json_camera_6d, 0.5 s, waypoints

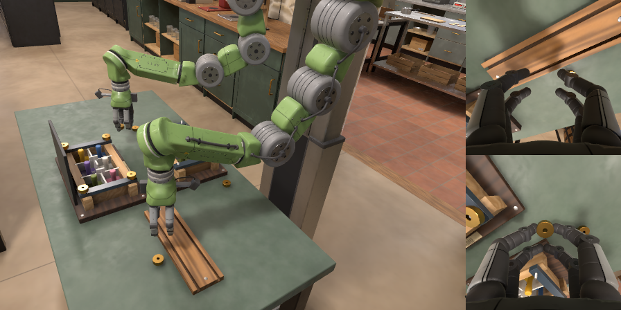R -405 -109 1231, -9 83 55, -7 -56 83, 20, tips 19 -15 147, 18 21 147, -18 7 143, -18 -7 143. L -178 172 842, -8 83 55, 13 56 -82, 44, tips 19 30 147, 18 -30 147, -18 -30 146, -18 30 147. Base. Camera 697, 9 -83 -55
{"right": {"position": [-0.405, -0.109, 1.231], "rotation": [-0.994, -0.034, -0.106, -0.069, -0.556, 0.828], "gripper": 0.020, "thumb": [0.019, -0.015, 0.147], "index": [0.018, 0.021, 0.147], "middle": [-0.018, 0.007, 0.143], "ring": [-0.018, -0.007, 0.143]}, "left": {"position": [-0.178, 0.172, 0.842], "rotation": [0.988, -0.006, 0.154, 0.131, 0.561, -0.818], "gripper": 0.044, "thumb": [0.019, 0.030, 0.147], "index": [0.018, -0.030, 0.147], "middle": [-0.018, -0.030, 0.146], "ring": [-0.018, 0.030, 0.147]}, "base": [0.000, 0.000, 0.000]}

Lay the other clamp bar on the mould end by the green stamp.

{"right": {"position": [-0.404, -0.109, 1.232], "rotation": [-0.994, -0.032, -0.103, -0.068, -0.557, 0.828], "gripper": 0.005, "thumb": [0.019, -0.007, 0.144], "index": [0.015, 0.009, 0.143], "middle": [-0.018, 0.005, 0.142], "ring": [-0.018, -0.005, 0.142]}, "left": {"position": [-0.197, 0.238, 0.792], "rotation": [0.668, -0.356, 0.653, 0.738, 0.426, -0.524], "gripper": 0.043, "thumb": [0.019, 0.030, 0.147], "index": [0.018, -0.029, 0.147], "middle": [-0.018, -0.030, 0.146], "ring": [-0.018, 0.030, 0.147]}, "base": [0.000, 0.000, 0.000]}
